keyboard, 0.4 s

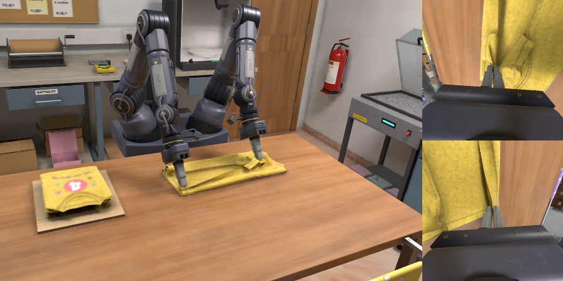R -48 644 1054, 28 82 -50, 43 -57 -70, 4. L 215 621 1233, 27 84 -48, -43 55 72, 3. Base. Camera 672, 3 42 91, 100 -7 0

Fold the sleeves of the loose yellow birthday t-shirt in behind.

R> a3 f2 w5 k3 l2 L> a7 f9 w11 k3 l1 x3
